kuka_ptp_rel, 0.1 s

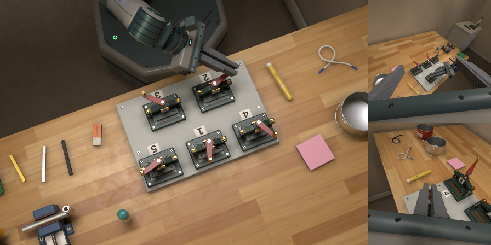R joints -11 3 27 128 -136 77 -39, 501 -320 932, 75 30 -59, 37 -93 0, 7. L joints 60 17 -30 103 -89 82 6, 600 -51 1321, 0 -89 -45, -89 -21 41, 128. Torso joints 861. Camera 673 -768 2064, -17 22 -96, 83 55 -2

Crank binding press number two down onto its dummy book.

R: GRIP(0.0)
